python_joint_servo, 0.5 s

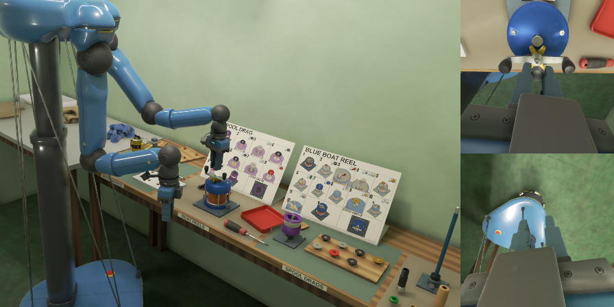R joints 34 -9 121 0 -112 -14, 318 -378 129, 0 0 -100, -35 -94 0, 24. L joints -36 37 71 0 -108 66, 533 -112 198, -1 0 -100, 50 -87 -1, 18. Torso joints 749. Base. Camera 210 -1619 862, 23 90 -36, 97 -21 8
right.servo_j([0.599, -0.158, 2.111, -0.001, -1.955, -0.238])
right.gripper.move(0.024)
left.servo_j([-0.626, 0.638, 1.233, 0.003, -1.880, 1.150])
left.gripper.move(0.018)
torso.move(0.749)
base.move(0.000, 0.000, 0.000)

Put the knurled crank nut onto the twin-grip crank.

left.servo_j([-0.624, 0.624, 1.199, 0.002, -1.822, 1.154])
left.gripper.move(0.000)
